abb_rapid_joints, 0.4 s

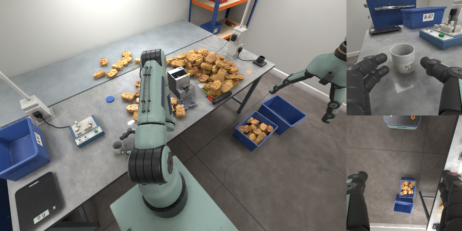R joints -39 43 -7 59 -47 109 -91, 592 51 432, 0 0 -100, 0 100 0, 152, tips 0 -92 177, 15 90 178, -15 90 178. L joints 47 54 -5 130 -101 91 -95, 29 528 41, -91 32 -27, 33 94 0, 70, tips 0 47 177, 15 -46 178, -15 -46 178. Torso joints 499. Camera 16 58 827, 37 47 -80, 78 -62 0
T_ROB_R: MoveAbsJ [-39.0,42.5,-6.9,59.0,-47.1,109.3,-90.6], vmax, fine, tool0;
T_ROB_R: g_MoveTo 152.3;
T_ROB_R: Set_thumb [0.0,-91.8,176.7];
T_ROB_R: Set_index [15.2,90.1,178.2];
T_ROB_R: Set_middle [-15.2,90.1,178.2];
T_ROB_L: MoveAbsJ [47.0,54.2,-5.4,130.3,-101.0,90.7,-94.8], vmax, fine, tool0;
T_ROB_L: g_MoveTo 70.2;
T_ROB_L: Set_thumb [0.0,46.8,176.8];
T_ROB_L: Set_index [15.2,-45.9,178.1];
T_ROB_L: Set_middle [-15.2,-45.9,178.1];
Set_torso [499.4];

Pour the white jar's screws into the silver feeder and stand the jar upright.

T_ROB_L: MoveAbsJ [49.0,55.3,-7.4,130.9,-103.8,88.1,-92.3], vmax, fine, tool0;
T_ROB_L: g_MoveTo 56.9;
T_ROB_L: Set_thumb [0.0,41.1,176.0];
T_ROB_L: Set_index [15.2,-41.0,177.8];
T_ROB_L: Set_middle [-15.2,-41.0,177.8];
